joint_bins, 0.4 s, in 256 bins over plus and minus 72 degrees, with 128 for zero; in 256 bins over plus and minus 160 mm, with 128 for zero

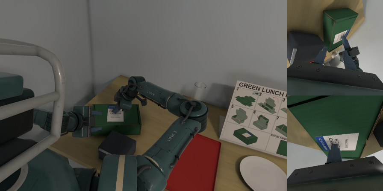R joints 100 42 -107 84 -66 57 -64, 561 -154 86, 16 44 -88, -97 -10 -22, 0. L joints 86 14 -89 123 -146 80 15, 414 -100 151, 67 -45 -59, 68 6 73, 50. Torso joints 376. Base. Camera -162 -225 719, 80 -6 -59, -1 -100 9

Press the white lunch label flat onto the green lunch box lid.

137 132 126 137 130 131 134 1 128 128 128 129 128 129 128 116 127 128 128 128
